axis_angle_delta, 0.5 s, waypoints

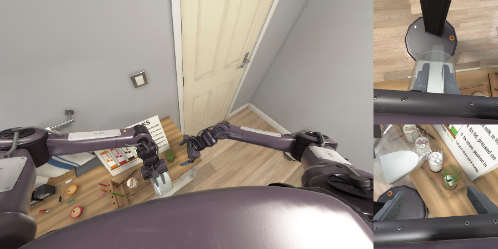R 396 -34 215, 5 63 -78, 100 -8 0, 110. L 271 93 213, -46 -10 -88, -21 98 0, 22. Base. Camera 128 -13 883, 57 -10 -82, -18 -98 0

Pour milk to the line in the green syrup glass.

right position: 0.0 0.0 0.0; rotation: -0.99 -0.16 0.00 0.1
left position: 0.0 0.1 -0.1; rotation: 0.29 -0.96 0.00 0.6; gripper: 0.0
base: 0.0 0.0 0.0
